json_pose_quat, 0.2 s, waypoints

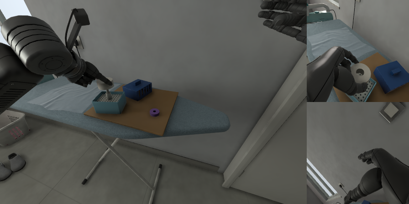R 555 -213 1202, 31 94 11, 88 -33 35, 96, tips 15 -12 123, 21 106 124, 4 106 125, -13 107 122, -28 104 102. L 628 225 1017, 55 -38 -74, -57 -82 0, 34, tips 15 -13 124, 15 -80 126, 6 -45 63, -10 -43 56, -22 -42 51. Camera 251 7 1177, 83 8 -55, 8 -100 -2
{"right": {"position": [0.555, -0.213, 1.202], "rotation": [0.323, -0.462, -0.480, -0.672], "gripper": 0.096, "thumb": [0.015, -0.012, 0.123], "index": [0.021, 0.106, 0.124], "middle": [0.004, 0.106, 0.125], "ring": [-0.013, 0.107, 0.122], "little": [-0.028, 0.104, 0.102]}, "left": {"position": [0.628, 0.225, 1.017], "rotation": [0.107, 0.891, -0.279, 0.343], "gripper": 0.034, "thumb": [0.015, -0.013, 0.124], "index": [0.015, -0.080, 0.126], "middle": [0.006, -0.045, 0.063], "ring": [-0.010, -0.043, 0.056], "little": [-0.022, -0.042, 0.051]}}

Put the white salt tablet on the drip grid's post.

{"right": {"position": [0.554, -0.213, 1.202]}, "left": {"position": [0.629, 0.226, 1.015], "rotation": [0.107, 0.891, -0.279, 0.341], "gripper": 0.019, "thumb": [0.016, -0.025, 0.123], "index": [0.016, -0.069, 0.125], "middle": [0.006, -0.044, 0.063]}}
